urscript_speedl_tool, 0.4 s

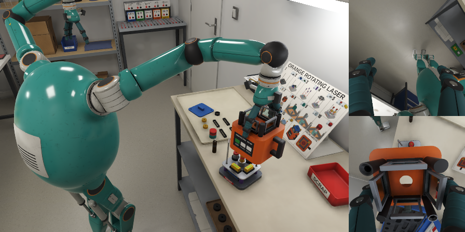R 260 489 669, -1 100 -1, 81 1 59, 122, tips 0 -72 147, 12 68 147, -12 68 147. L -510 381 1313, 0 100 0, 82 0 -57, 126, tips 0 75 145, 12 -74 147, -12 -74 147. Base. Camera 772, -2 55 83, 100 3 0

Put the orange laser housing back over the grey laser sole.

speedl(in_tool([0.049, 0.030, -0.001, 0.00, 0.00, 0.00]), a=5) # right
rq_move(37) # right
set_thumb([0.000, 0.000, 0.000]) # right
set_index([0.000, 0.000, 0.000]) # right
set_middle([0.000, 0.000, 0.000]) # right
speedl(in_tool([0.000, 0.000, 0.000, 0.00, 0.00, 0.00]), a=5) # left
rq_move(0) # left
set_thumb([0.000, 0.000, 0.000]) # left
set_index([0.000, 0.000, 0.000]) # left
set_middle([0.000, 0.000, 0.000]) # left
set_base([0.000, 0.000, 0.000])
